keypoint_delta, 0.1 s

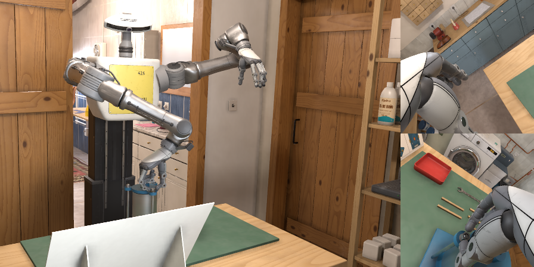R -147 441 1434, 0 100 0, -88 0 -47, 7, tips 17 34 122, 18 68 124, 7 47 77, -11 44 69. L 202 73 1780, 0 100 0, -56 0 83, 104, tips 9 10 133, 25 -112 135, 7 -113 135, -11 -113 131. Base. Camera 626, 1 16 99, 100 -4 0

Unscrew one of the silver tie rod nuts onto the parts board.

R501501501508500487493500512t500500500i500499500m500500502r500499502 L501500500499500500499500500 B500500500
